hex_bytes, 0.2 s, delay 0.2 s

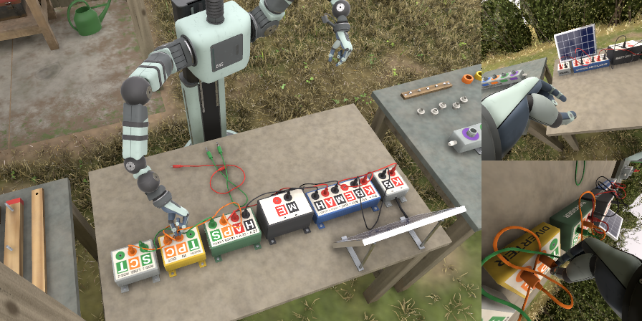R -209 1145 526, -2 66 -75, 97 21 15, 0, tips 12 31 105, 14 43 104, 6 38 53, -9 35 47. L 377 985 1201, -42 84 -36, -65 0 76, 14, tips 13 -21 104, 13 -58 105, 5 -37 62, -8 -34 56. Base. Camera 1238, 0 81 58, 100 0 0

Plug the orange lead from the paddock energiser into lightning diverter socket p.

77C8147A1800800800FFF8008008008008008008008008008008008008057F9804800800800D2A800800800800800800800800800800800800800800800
